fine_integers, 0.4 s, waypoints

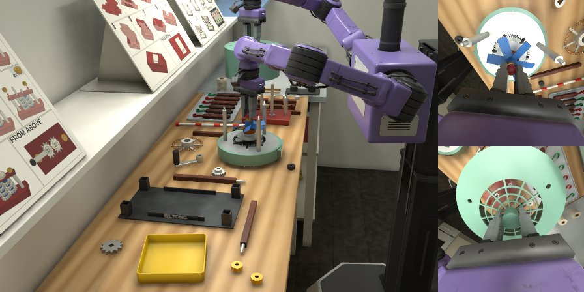R 470 -356 319, 0 0 -100, 79 -62 0, 35. L 481 -8 154, 0 0 -100, 78 -62 0, 19. Base. Camera 471 1472 704, 7 -91 -41, -100 -6 -3
47020,-35613,31906,28245,13730,-7,3481,48139,-755,15421,-28276,-13590,7,1895,0,0,0

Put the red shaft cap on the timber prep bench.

46967,-35579,32007,28242,13728,2,2493,48163,-714,17122,-28308,-13604,-29,1,-4,1,0
